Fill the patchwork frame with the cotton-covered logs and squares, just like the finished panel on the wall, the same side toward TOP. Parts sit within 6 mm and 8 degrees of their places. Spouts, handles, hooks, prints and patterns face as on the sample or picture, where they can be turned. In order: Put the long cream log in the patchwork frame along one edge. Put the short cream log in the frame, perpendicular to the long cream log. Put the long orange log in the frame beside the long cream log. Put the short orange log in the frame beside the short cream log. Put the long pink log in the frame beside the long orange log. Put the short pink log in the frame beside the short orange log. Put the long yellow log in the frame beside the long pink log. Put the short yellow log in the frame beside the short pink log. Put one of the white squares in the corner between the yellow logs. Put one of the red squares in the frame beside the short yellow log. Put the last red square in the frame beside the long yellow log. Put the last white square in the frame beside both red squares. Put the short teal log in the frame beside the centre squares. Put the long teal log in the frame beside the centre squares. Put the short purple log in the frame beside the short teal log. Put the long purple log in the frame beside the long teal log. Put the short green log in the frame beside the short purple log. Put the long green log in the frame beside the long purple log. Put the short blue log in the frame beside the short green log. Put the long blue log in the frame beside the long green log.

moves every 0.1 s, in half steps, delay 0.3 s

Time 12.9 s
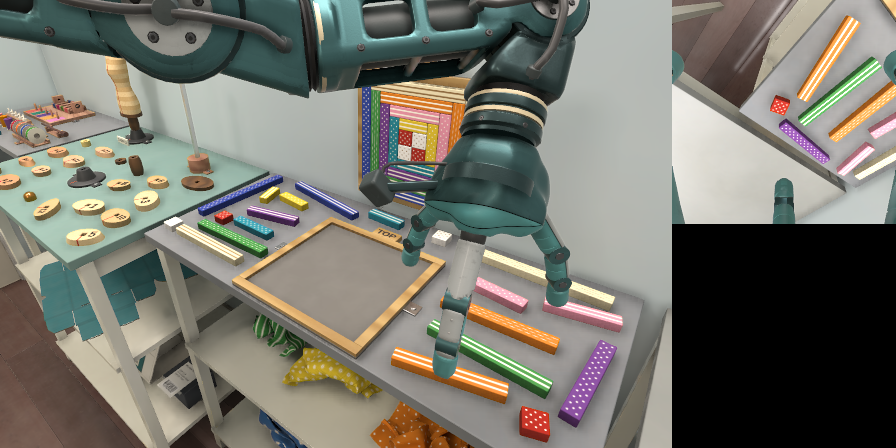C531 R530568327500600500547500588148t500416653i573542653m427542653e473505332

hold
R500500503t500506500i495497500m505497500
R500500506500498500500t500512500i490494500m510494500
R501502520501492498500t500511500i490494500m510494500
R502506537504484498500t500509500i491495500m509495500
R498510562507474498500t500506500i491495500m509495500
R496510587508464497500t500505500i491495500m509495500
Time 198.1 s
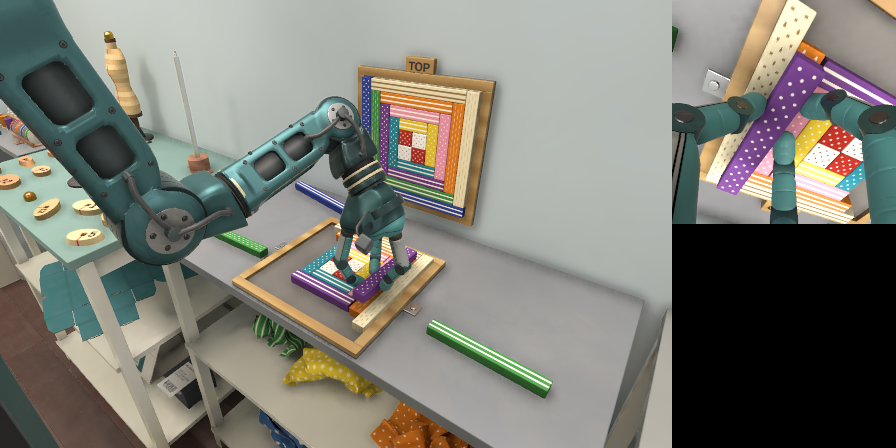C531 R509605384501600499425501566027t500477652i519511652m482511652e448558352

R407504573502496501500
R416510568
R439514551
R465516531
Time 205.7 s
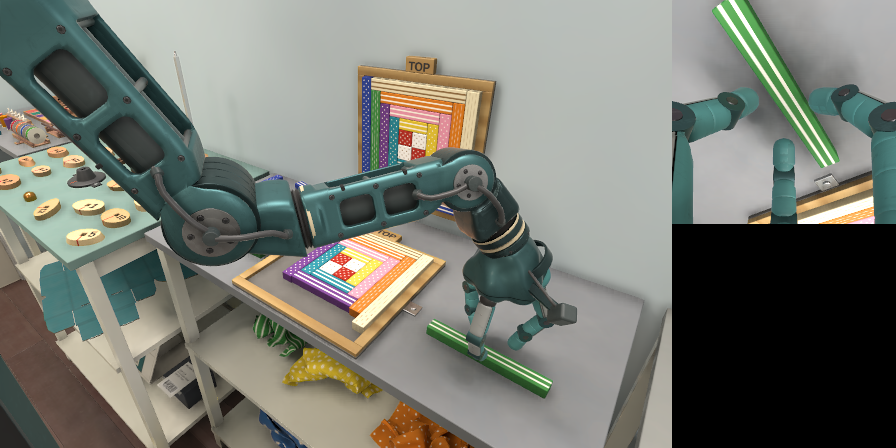C531 R549609352500600500402500521043t500470653i526515652m474515652e468552343

R500516503
R499524502502498501500t500504500i498499500m502499500
R499522502t500506500i496497500m504498500
R500514500500500500500t500506500
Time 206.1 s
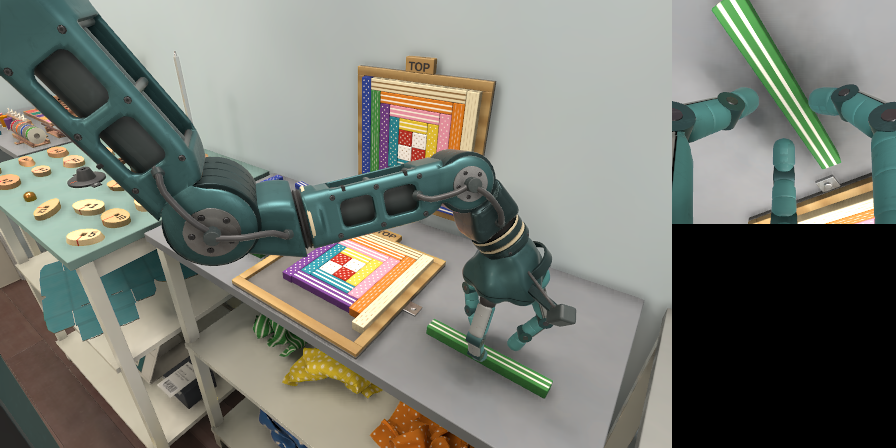C531 R550610353500600500402500521043t500470653i526515652m474515652e468552343

R500506500t500506500i496497500m504498500
Ri496497500m504498500
Ri499500500m504498500
Rt500503498i497498498m502499499
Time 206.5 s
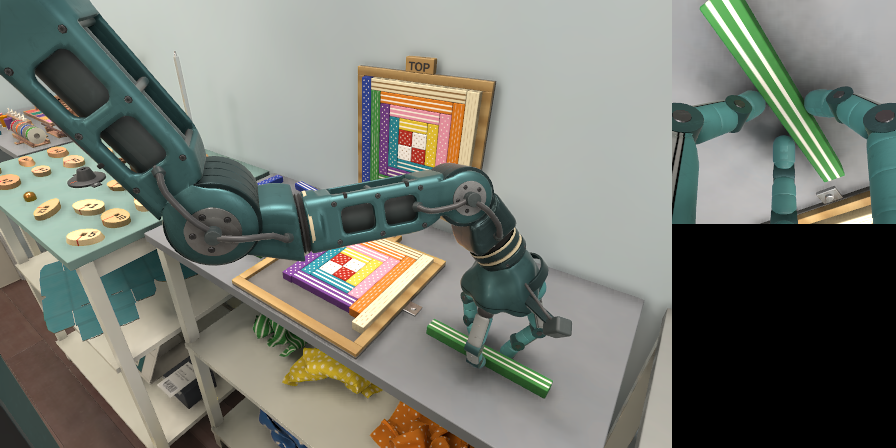C531 R549614353500600500402500521034t500476653i523513653m477513652e468552343

R500496500t500507497i491495496m506496497
R500486500t500511495i486492493m511494494
R496470502t500511495i486492493m512493494
R488460505i485492493m511494495
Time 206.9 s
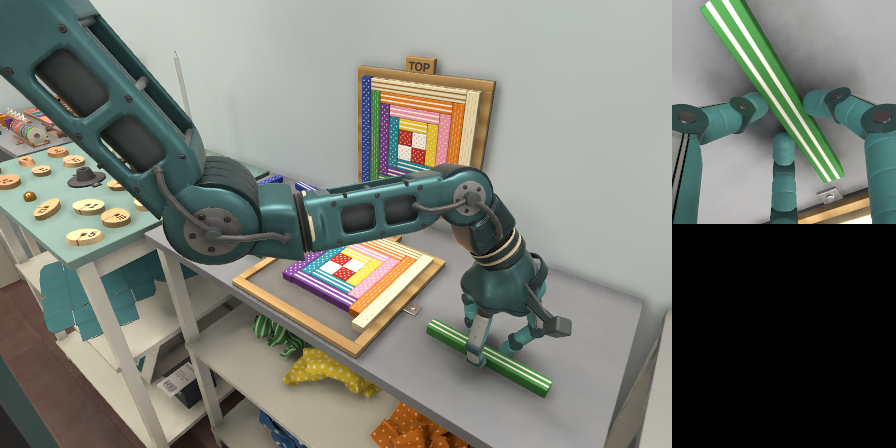C531 R549614353500600500402500521030t500478653i522512652m480512652e468552343

R463464515
R437474527500498500500
R409486540i486492494m509495496
R392496547500498500500t500509497
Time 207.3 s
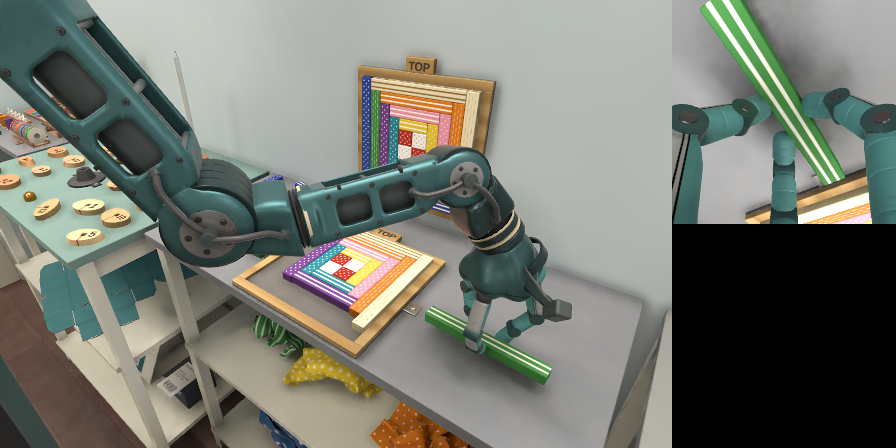C531 R548607354500600500402500521026t500480651i521512652m482510651e467552343

R381500550
R383500551500496503500i485491493
R383502551500496503500
R384502550
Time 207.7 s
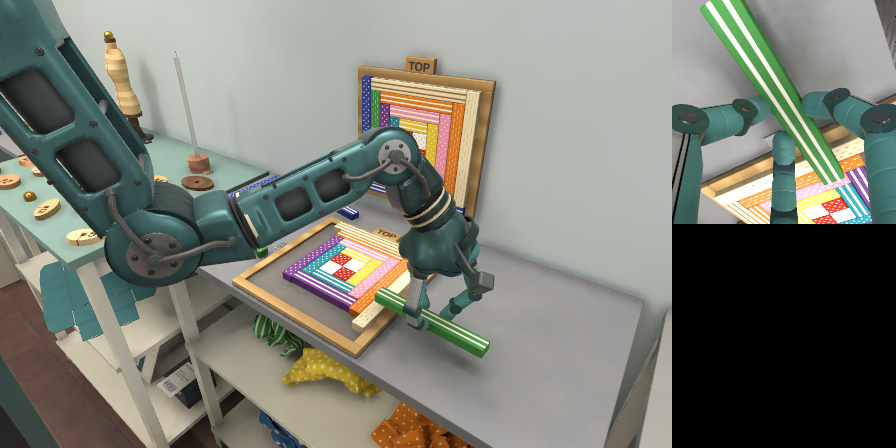C531 R527605362501600500402501519026t500480652i521512652m482510651e451558343

R385504548502498501500
R392506547502496501500t500509496m510496496
R414510537m510496496
R441514528m510496496
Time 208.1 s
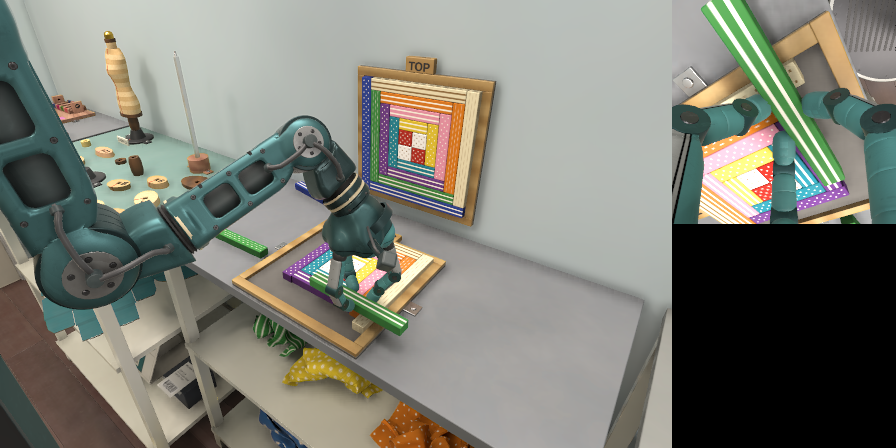C531 R502605373501600500402501517026t500480652i521512652m482510651e434561339

R468514515m510496496
R489508506m510496496
Rm510497496
Rm510497496
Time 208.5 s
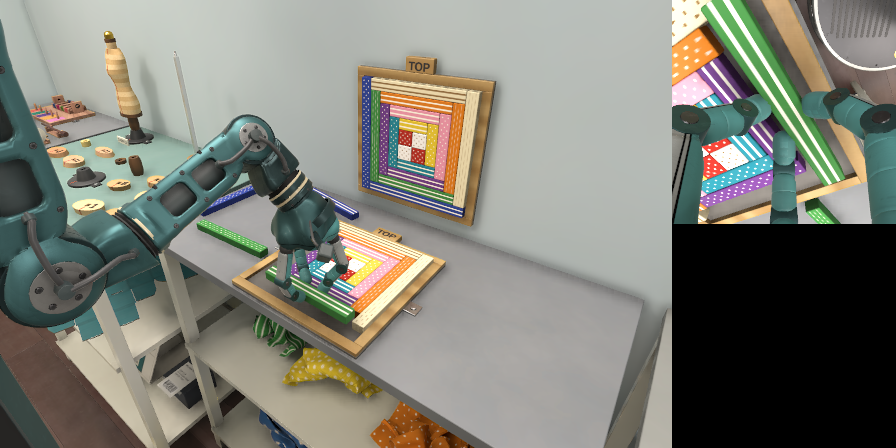C531 R486607380501600500401501516026t500480652i521512652m482510651e427561333

Rm510497496
Rm510497496
Rm510497496
R500500500m510497496
R498502499498498499500i485491493m510497496
R498508499497498497500m510497496
R498514499m510498496
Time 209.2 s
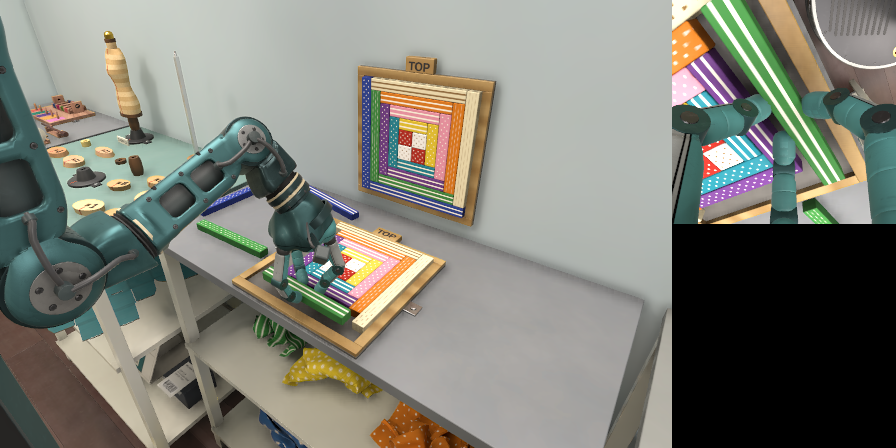C531 R485608380500600500401500516026t500480652i521512652m482510651e427561332

R500520500m510498496
R501520498t500507497i489493495m508498497
R501514498t500502499i496498498m503499499
R500506500t500499500i501500500m499500500
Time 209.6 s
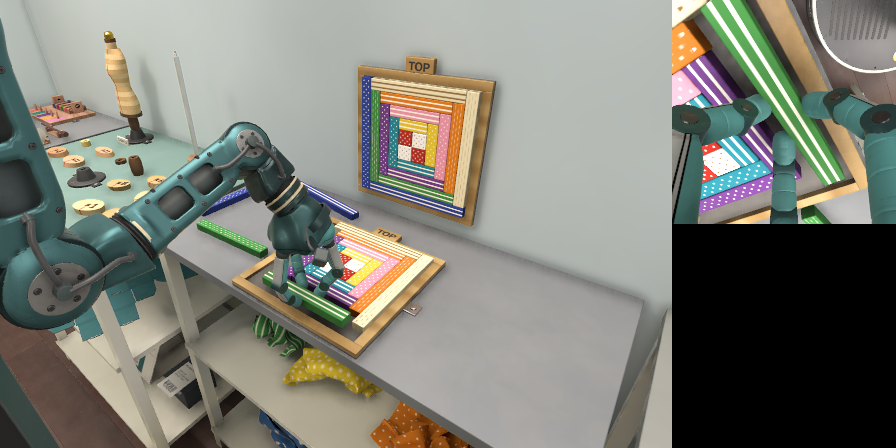C531 R485610380501600499401501515026t500480652i521512652m482510651e426561332

Rt500499500m499501500
Rt500498500i501501500m498501500
Rt500498500i502501500m498501500
Rt500493500i504502500m495503500
Rt500493500i505503500m494503501
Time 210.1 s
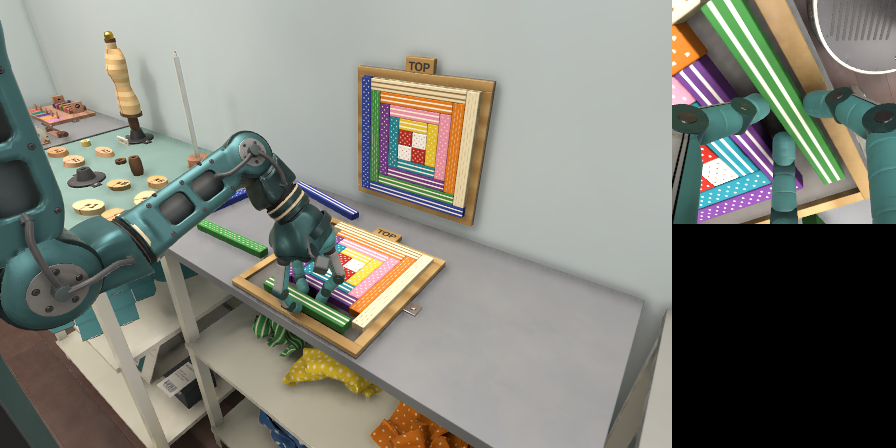C531 R485612380501600499401501515029t500479652i522513652m481511651e426561332

Rt500495500i505503500
Rm498501501
Ri503502500
Ri502501501
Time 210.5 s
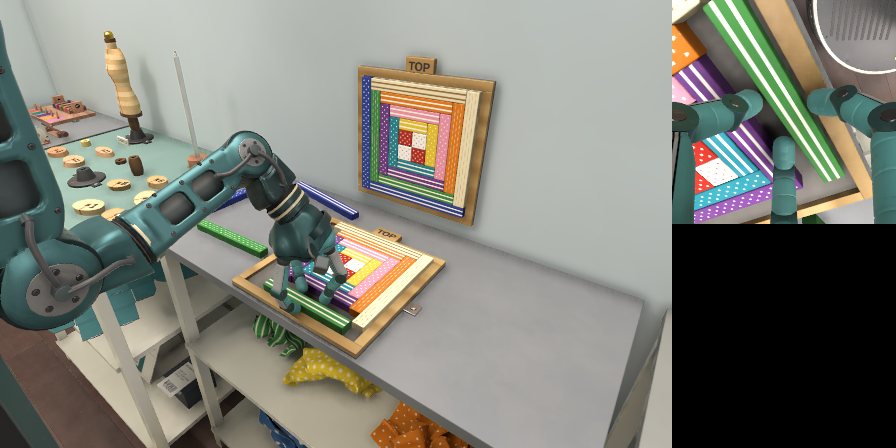C531 R485612380501600499401501515040t500472652i526515652m476514652e426561332

R500500500501500498500
R498496499511500491500i500500501
R497492497522500484500
R497492497525502484500
R497492500520502486500i499499500
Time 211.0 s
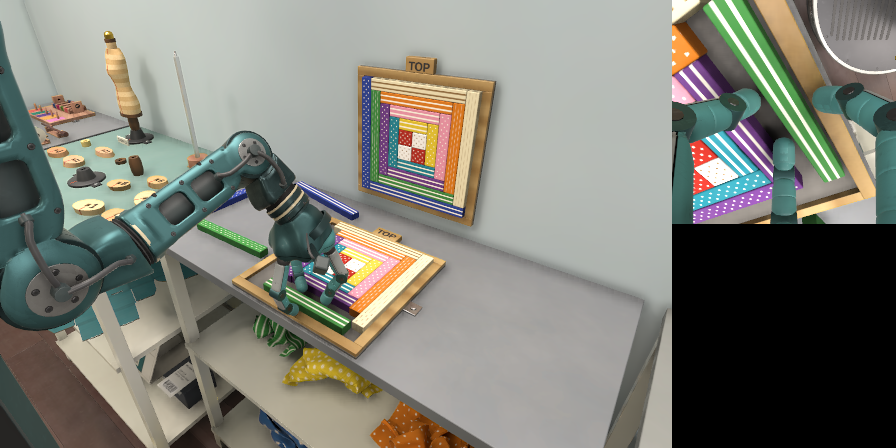C531 R485612380501600499401502515044t500471652i528516652m475515652e426561331

R500496506i498499500
R508500512i497498500
R518500519501500498500
R523500523
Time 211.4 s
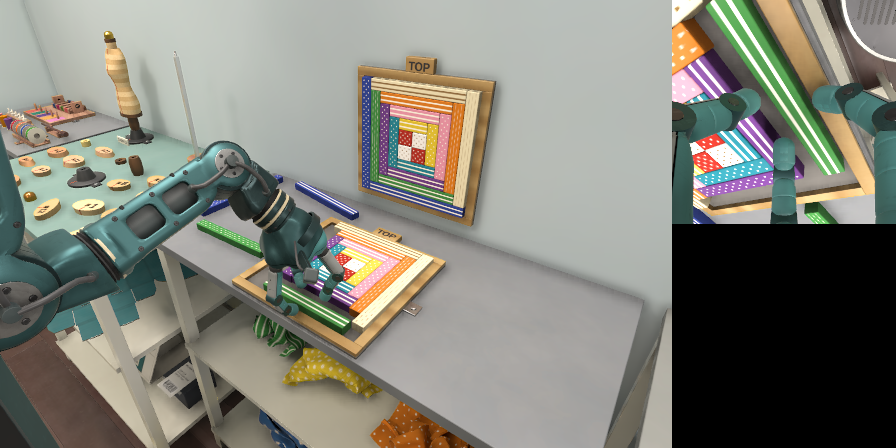C531 R485610380512598514402509517044t500471652i528516653m475515652e419560323

R520500520
R511500512
R505500507
Ri498499499
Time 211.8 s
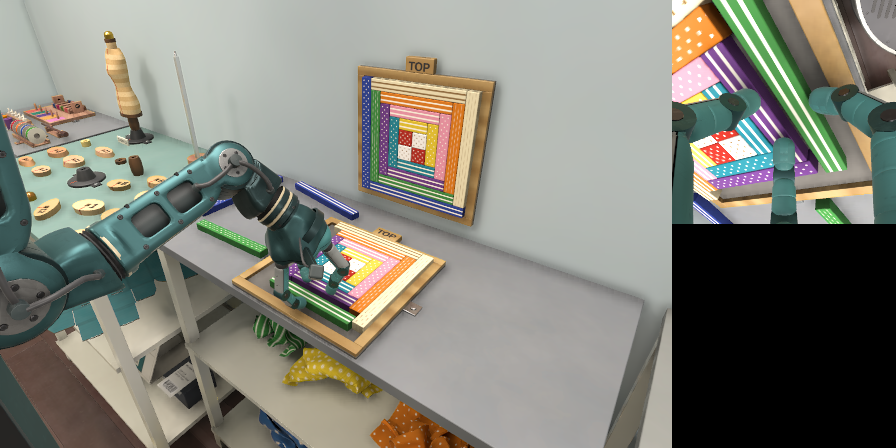C531 R488610383514598516402511517042t500471652i526515653m475515652e421561326

R502500501i497498499
Ri496498499
hold
R497500497i495497498
